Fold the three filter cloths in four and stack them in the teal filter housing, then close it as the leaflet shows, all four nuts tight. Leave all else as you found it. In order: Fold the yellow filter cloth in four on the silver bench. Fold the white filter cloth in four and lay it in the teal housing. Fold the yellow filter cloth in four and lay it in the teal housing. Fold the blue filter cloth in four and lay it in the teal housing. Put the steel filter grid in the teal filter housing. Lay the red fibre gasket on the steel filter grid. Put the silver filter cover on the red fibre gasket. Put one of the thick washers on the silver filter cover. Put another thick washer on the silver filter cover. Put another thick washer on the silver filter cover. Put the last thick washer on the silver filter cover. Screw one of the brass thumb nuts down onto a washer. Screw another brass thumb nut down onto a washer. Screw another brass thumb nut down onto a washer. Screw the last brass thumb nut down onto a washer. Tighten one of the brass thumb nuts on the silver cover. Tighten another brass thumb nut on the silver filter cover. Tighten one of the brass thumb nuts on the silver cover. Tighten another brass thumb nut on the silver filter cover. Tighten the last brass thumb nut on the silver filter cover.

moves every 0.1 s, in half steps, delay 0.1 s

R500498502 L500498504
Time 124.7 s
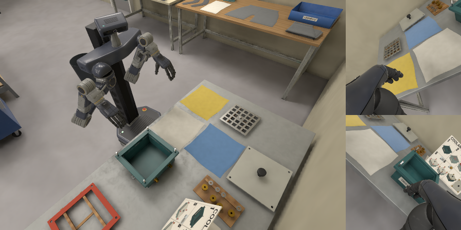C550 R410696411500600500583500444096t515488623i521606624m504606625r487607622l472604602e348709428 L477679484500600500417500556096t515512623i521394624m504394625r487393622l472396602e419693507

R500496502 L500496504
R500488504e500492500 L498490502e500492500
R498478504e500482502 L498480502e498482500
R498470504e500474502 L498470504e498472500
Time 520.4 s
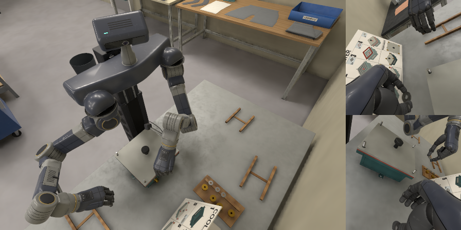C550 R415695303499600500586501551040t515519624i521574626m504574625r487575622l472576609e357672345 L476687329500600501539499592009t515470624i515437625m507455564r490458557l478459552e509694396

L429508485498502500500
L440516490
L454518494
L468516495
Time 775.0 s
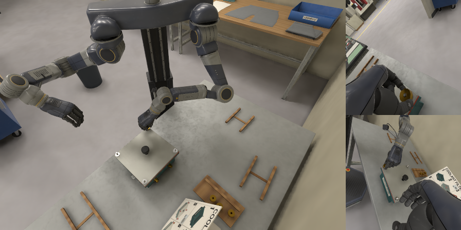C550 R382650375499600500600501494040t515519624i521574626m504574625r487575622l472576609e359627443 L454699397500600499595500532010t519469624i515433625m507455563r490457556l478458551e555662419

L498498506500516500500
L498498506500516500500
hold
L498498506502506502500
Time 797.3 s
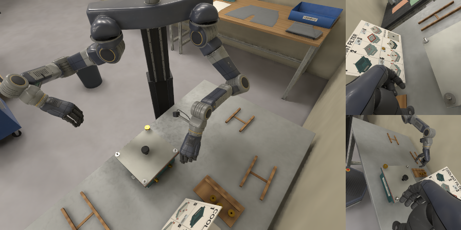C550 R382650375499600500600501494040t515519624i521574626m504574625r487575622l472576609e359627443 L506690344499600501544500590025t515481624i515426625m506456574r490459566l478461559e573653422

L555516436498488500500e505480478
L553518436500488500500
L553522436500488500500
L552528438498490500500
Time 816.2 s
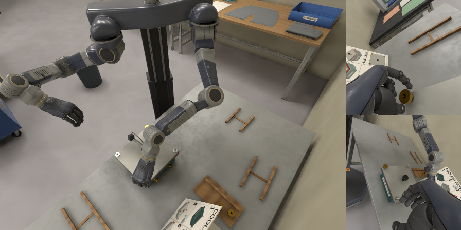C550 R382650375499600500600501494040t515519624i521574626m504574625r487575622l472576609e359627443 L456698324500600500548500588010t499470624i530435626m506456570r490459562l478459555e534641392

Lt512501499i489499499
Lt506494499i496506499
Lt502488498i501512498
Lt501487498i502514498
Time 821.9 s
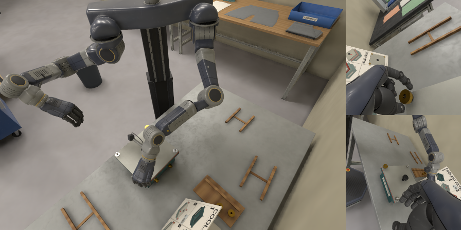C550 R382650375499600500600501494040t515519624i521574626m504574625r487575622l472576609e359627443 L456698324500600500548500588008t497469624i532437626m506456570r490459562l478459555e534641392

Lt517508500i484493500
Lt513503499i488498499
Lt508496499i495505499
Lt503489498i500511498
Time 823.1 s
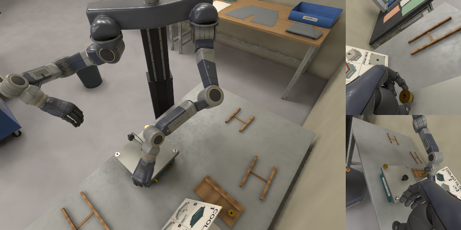C550 R382650375499600500600501494040t515519624i521574626m504574625r487575622l472576609e359627443 L456699324500600500548500588011t508471624i522435625m506456570r490459562l478459555e534641392

Lt499484498i502515497
Lt502484498i500514496
Lt496498500i503502500
Lt495501500i504498500
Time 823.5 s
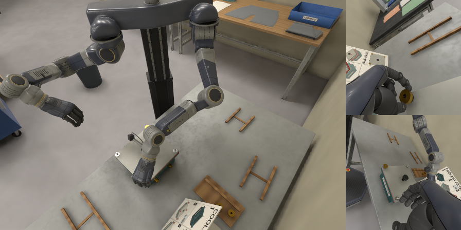C550 R382650376499600500600501494040t515519624i521574626m504574625r487575622l472576609e359627443 L456698324500600500548500588003t501466624i529440625m506456570r490459562l478459555e534641392

Lt496503500i503497500
Lt502506500i498494500
Lt510508500i491492500
Lt517508500i485492500
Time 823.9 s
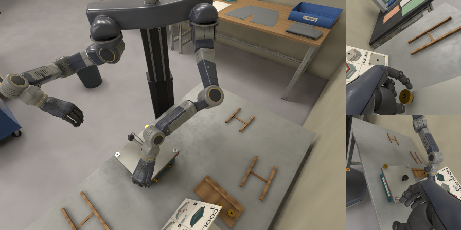C550 R382650375499600500600501494040t515519624i521574626m504574625r487575622l472576609e359627443 L456699324500600500548500588010t499470624i530435626m506456570r490459562l478459555e534641392

Lt516506500i486495500
Lt510499499i492502499
Lt504491498i498509498
Lt501486497i501514497
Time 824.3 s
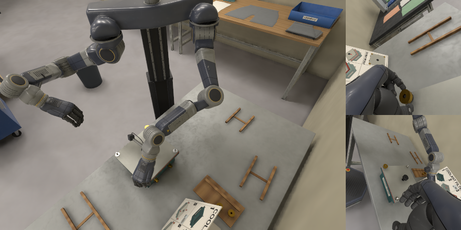C550 R382650376499600500600501494040t515519624i521574626m504574625r487575622l472576609e359627444 L456699324500600500548500588017t516475624i515431625m506456570r490459562l478459555e534641392

Lt498488498i502513498
Lt497488498
Lt497488497i503512497
L502500502t496487497i503513496
Lt496486497i505513496
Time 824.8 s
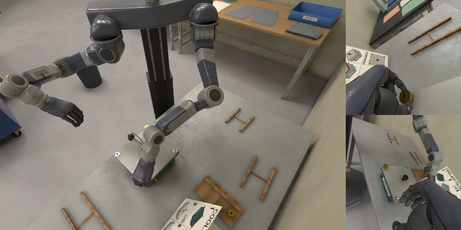C550 R382650376499600500600501494040t515519624i521574626m504574625r487575622l472576609e359627443 L456698324500600500548500588013t514472624i516434626m506456570r490459562l478459555e534641392

Lt495485497i505514496
Lt496484498i504514497
Lt498483498i502515497
Lt501484498
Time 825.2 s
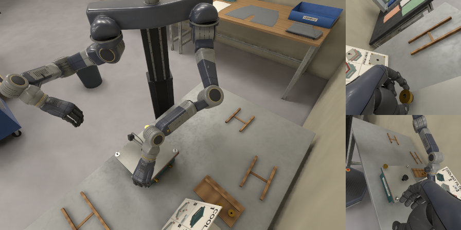C550 R382650376499600500600501494040t515519624i521574626m504574625r487575622l472576609e359627443 L456699324500600500548500588010t507471624i524436625m506456570r490459562l478459555e534641392

Lt496496500i503503500
Lt496500500i504500500
Lt496502500i505498500
Lt500504499i501496499
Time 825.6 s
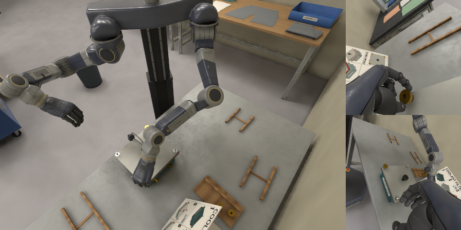C550 R382650376499600500600501494040t515519624i521574626m504574625r487575622l472576609e359627443 L456699324500600500548500588004t498467624i530439626m506456570r490459562l478459555e534641392

Lt507507500i494492500
Lt514509500i486491500
Lt517507500i484494500
Lt512502499i489500499
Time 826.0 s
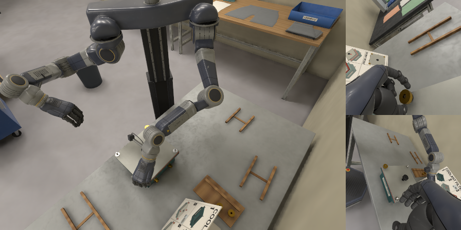C550 R382650375499600500600501494040t515519624i521574626m504574625r487575622l472576609e359627443 L456699324500600500548500588015t504473624i525432626m506456570r490459562l478459555e534641392

Lt506494499i496507499
Lt502488498i501512498
Lt501486498i502513498
Lt498488497i502512497
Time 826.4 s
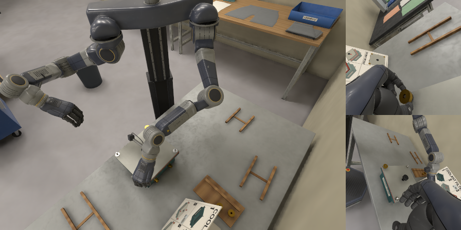C550 R382650375499600500600501494040t515519624i521574626m504574625r487575622l472576609e359627443 L456699324500600500548500588014t516473624i515433625m506456570r490459562l478459555e534641392

Lt497488497i502512497
Lt496488497i503512497
Lt495487497i504513497
Lt495486497i505514496
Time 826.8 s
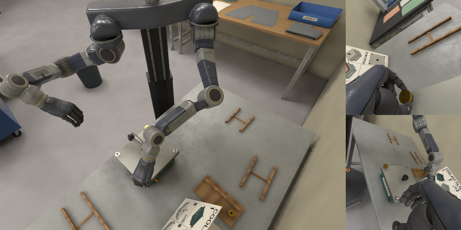C550 R382650376499600500600501494040t515519624i521574626m504574625r487575622l472576609e359627443 L456699324500600500548500588013t513472624i517434625m506456570r490459562l478459555e534641392

Lt496484497i505514496
Lt497483498i503515497
Lt499483498i501515497
hold
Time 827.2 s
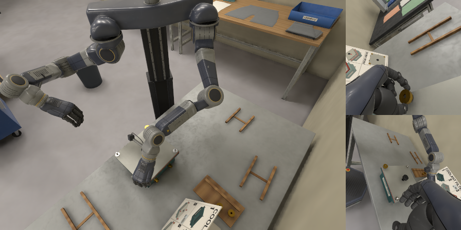C550 R382650376499600500600501494040t515519624i521574626m504574625r487575622l472576609e359627443 L456699324500600500548500588007t503469624i526438626m506456570r490459562l478459555e534641392

Lt496498499i504501499
Lt495501500i505498499
Lt497503500i504497500
Lt503507500i497494500
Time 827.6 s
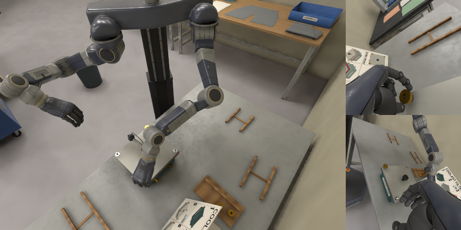C550 R382650375499600500600501494040t515519624i521574626m504574625r487575622l472576609e359627443 L456699324500600500548500588005t497467624i532439625m506456570r490459562l478459555e534641392

Lt512509500i489492500
Lt517508500i484493500
Lt515504500i487497500
Lt508497499i493503499
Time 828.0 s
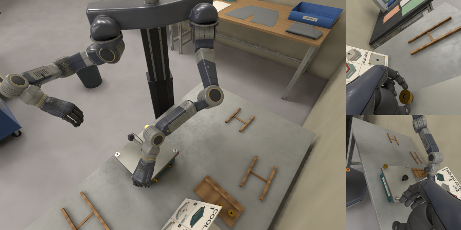C550 R382650376499600500600501494040t515519624i521574626m504574625r487575622l472576609e359627443 L456699324500600500548500588018t511476624i519430625m506456570r490459562l478459555e534641392

Lt503490498i499510498
Lt501486497i501514497
Lt498488498i502513498
hold
Lt497488497i503512497
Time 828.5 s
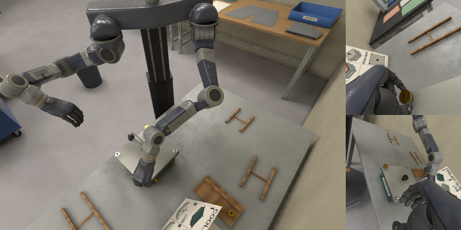C550 R382650375499600500600501494040t515519624i521574626m504574625r487575622l472576609e359627443 L456699324500600500548500588013t515473624i515434625m506456570r490459562l478459555e534641392

Lt496487497i504512496
Lt495486497i505513496
Lt495485497i505514496
Lt496483498i504514497
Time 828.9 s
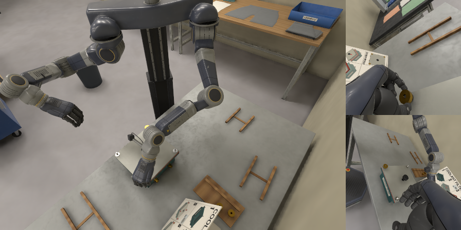C550 R382650376499600500600501494040t515519624i521574626m504574625r487575622l472576609e359627443 L456699324500600500548500588012t511472624i519435625m506456570r490459562l478459555e534641392

Li503515497
Lt501484498
Lt496497500i503503500
Lt495500500i504499500
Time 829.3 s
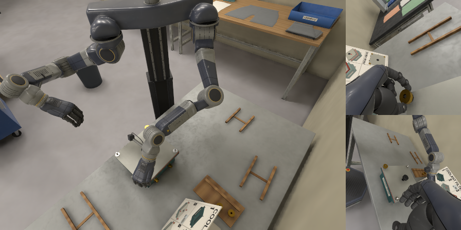C550 R382650376499600500600501494040t515519624i521574626m504574625r487575622l472576609e359627443 L456699324500600500548500588005t502467624i529439626m506456570r490459562l478459555e534641392

Lt496502500i504498500
Lt501505500i500495500
Lt508508500i492492500
Lt515509500i485492500
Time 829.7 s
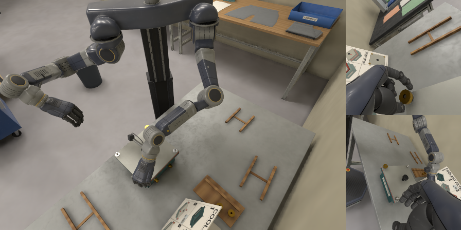C550 R382650375499600500600501494040t515519624i521574626m504574625r487575622l472576609e359627443 L456699324500600500548500588006t497468624i532438626m506456570r490459562l478459555e534641392

Lt517506499i485494499
Lt511500499i491500499
Lt505493499i497508499
Lt501487498i500513498
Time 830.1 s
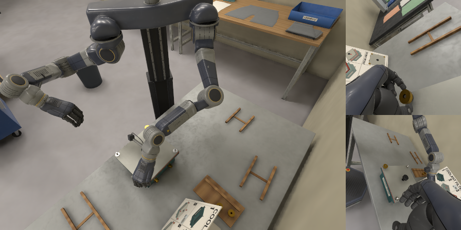C550 R382650376499600500600501494040t515519624i521574626m504574625r487575622l472576609e359627444 L456699324500600500548500588018t515476624i516430625m506456570r490459562l478459555e534641392

Lt498487498i502514498
Lt498488497i502512497
Lt497488497i503512497
Lt497487497i504512497
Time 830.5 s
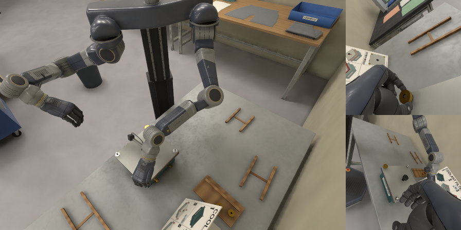C550 R382650376499600500600501494040t515519624i521574626m504574625r487575622l472576609e359627443 L456699324500600500548500588013t515472624i515434625m506456570r490459562l478459555e534641392

Lt496486497i505513496
Lt495485497i505514496
Lt496484497i504514496
Lt498483498i503515497
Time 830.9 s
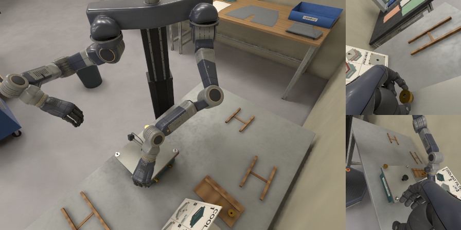C550 R382650376499600500600501494040t515519624i521574626m504574625r487575622l472576609e359627443 L456699324500600500548500588011t509472624i522435625m506456570r490459562l478459555e534641392

Lt500484498
Lt496496500i503503500
Lt496499500i503500500
Lt495501500i504498500
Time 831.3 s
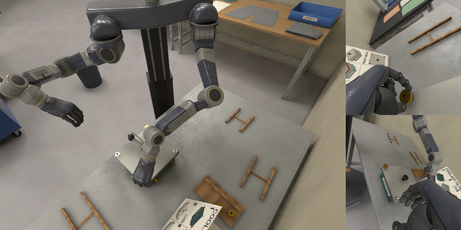C550 R382650376499600500600501494040t515519624i521574626m504574625r487575622l472576609e359627443 L456699324500600500548500588004t500467624i529440626m506456570r490459562l478459555e534641392

Lt499503500i502497500
Lt505507500i495493500
Lt513509500i488492500
Lt517508499i484493499
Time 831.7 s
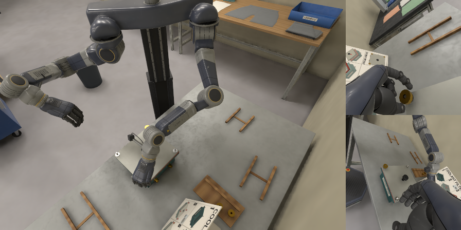C550 R382650375499600500600501494040t515519624i521574626m504574625r487575622l472576609e359627443 L456699324500600500548500588009t499469624i531436626m506456570r490459562l478459555e534641392

Lt513503499i488498499
Lt507496499i494505499
Lt503489498i500511498
Lt501486498i502514498
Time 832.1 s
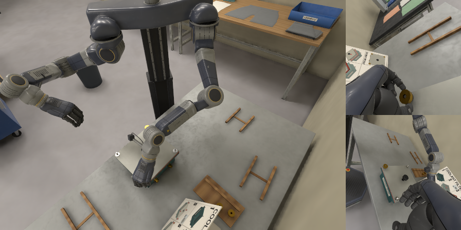C550 R382650376499600500600501494040t515519624i521574626m504574625r487575622l472576609e359627444 L456699324500600500548500588017t515475624i515431625m506456570r490459562l478459555e534641392

Lt498488498
Lt497488497i502512497
Lt496488497i503512497
Lt496487497i505513496
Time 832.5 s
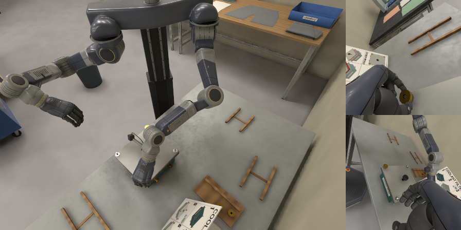C550 R382650376499600500600501494040t515519624i521574626m504574625r487575622l472576609e359627443 L456699324500600500548500588013t514472624i516434625m506456570r490459562l478459555e534641392

L502500502t496486497i506513496
Lt496485497i505514496
Lt497483498i503514497
Lt499483498i501514497
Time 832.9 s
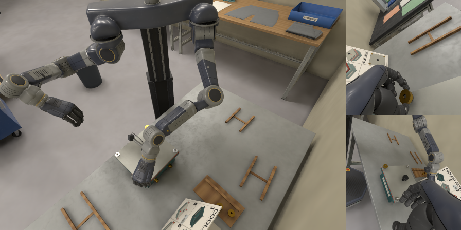C550 R382650376499600500600501494040t515519624i521574626m504574625r487575622l472576609e359627443 L456699324500600500548500588010t507471624i524436625m506456570r490459562l478459555e534641392

Li499514497
Lt496498500i503501500
Lt496501500i505498500
Lt497502500i504497500
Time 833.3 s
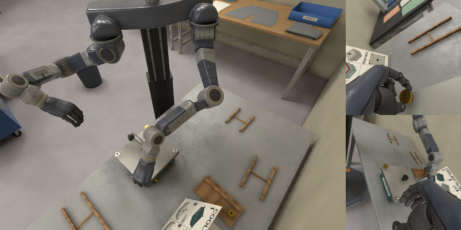C550 R382650376499600500600501494040t515519624i521574626m504574625r487575622l472576609e359627443 L456699324500600500548500588004t499466624i530440626m506456570r490459562l478459555e534641392

Lt502506500i498494500
Lt510509500i490492500
Lt516509500i484492500
Lt516506500i486495500
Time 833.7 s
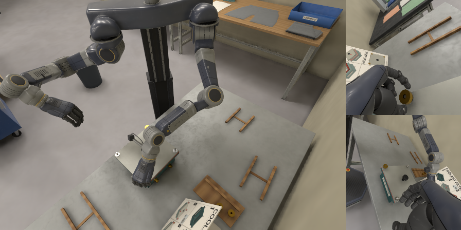C550 R382650375499600500600501494040t515519624i521574626m504574625r487575622l472576609e359627443 L456699324500600500548500588014t504473624i526432626m506456570r490459562l478459555e534641392

Lt510499499i492502499
Lt504491498i498509498
Lt501486497i501514497
Lt498487498i502513498
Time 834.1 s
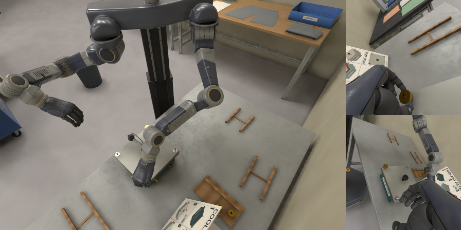C550 R382650375499600500600501494040t515519624i521574626m504574625r487575622l472576609e359627444 L456699324500600500548500588014t516474624i515433625m506456570r490459562l478459555e534641392

Lt497488498
Lt497488497i503512497
Lt496487497i504512497
Lt495486497i505513496
Lt495485497i505514496
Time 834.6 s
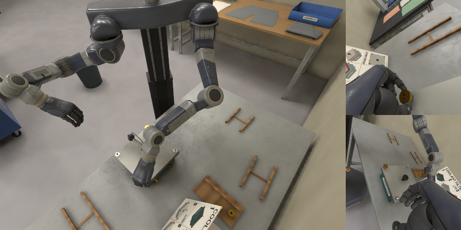C550 R382650376499600500600501494040t515519624i521574626m504574625r487575622l472576609e359627443 L456699324500600500548500588013t513473624i517434625m506456570r490459562l478459555e534641392

Lt496484497i504514496
Lt499483498i503515497
Lt501484498
Lt496496500i503503500
